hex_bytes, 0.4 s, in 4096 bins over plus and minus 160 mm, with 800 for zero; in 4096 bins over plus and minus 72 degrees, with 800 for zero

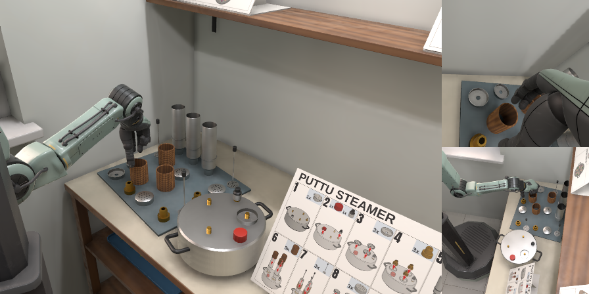R -253 620 1039, 1 100 -1, -2 1 100, 69, tips 19 12 149, 30 100 150, 8 100 150, -13 49 80. Base. Camera 752, 2 49 87, 100 -3 0

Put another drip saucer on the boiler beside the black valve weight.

B57ABCA6C7FD80C6B765A800800800800800800800800800800800800800800800
